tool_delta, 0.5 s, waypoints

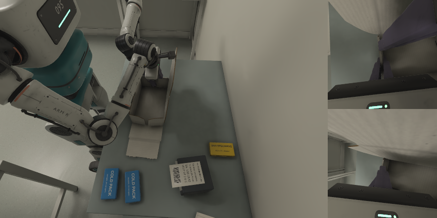R -17 602 579, 18 90 40, -8 42 -91, 0. L -50 669 595, 43 90 -5, -12 0 -99, 8. Base. Camera 703, 0 84 54, 100 0 0

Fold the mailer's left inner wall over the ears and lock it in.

R499500514500500499501 L496497506500499500497 B500500500
